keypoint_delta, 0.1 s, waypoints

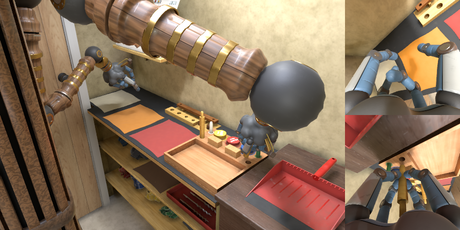R 260 605 905, -7 87 48, -78 -35 52, 16, tips 0 -18 178, 18 0 178, 0 17 178, -17 0 178. L -267 559 1464, 44 76 47, 74 0 -68, 77, tips 0 67 179, 32 0 179, 0 -30 179, 26 0 114. Base. Camera 1531, -2 46 89, 100 5 0

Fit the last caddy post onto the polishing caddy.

R498491516492507478515521465t501514491i477500486m501482489r518498490 L500500501503500496496501502t500500500i500500500m500499500r500500500 B500500500
